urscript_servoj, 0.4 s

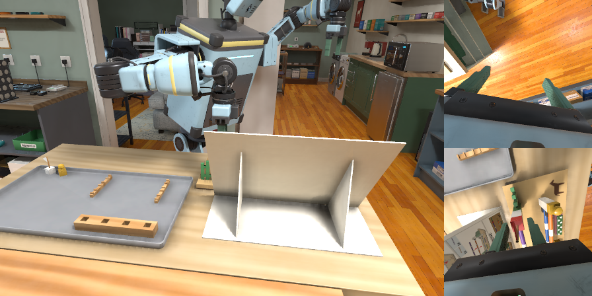R joints 97 76 -75 123 90 -96 12, 379 -367 1018, 0 -1 -100, -58 82 0, 39. L joints 19 119 19 109 124 -97 26, 347 430 1230, 0 0 -100, 0 100 0, 110. Torso joints 472. Base. Camera 918 -953 1339, -62 68 -40, 73 68 1
servoj([1.6846, 1.3228, -1.3050, 2.1445, 1.5703, -1.6681, 0.2010]) # right
rq_move(164) # right
servoj([0.3327, 2.0776, 0.3233, 1.8995, 2.1666, -1.6986, 0.4471]) # left
rq_move(0) # left
set_torso([0.472])
set_base([0.000, 0.000, 0.0000])

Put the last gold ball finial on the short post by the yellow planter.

servoj([1.7077, 1.3204, -1.2841, 2.1425, 1.5980, -1.7012, 0.2034]) # right
servoj([0.3336, 2.0770, 0.3228, 1.8997, 2.1662, -1.6989, 0.4471]) # left
set_base([0.000, 0.000, 0.0001])
